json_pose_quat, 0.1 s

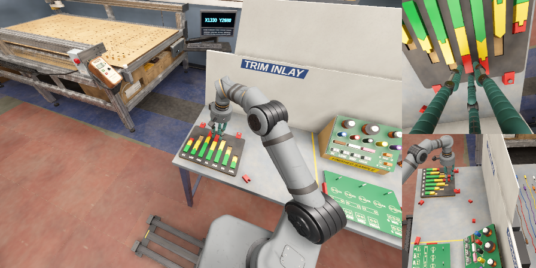R 544 298 32, -1 1 -100, -50 87 1, 32. Base. Camera 12 196 675, 60 23 -77, 35 -94 0
{"arm": {"position": [0.544, 0.298, 0.032], "rotation": [0.003, 0.258, -0.966, -0.006], "gripper": 0.032}, "base": [0.000, 0.000, 0.000]}

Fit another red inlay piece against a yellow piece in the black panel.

{"arm": {"position": [0.546, 0.294, 0.047], "gripper": 0.031}}
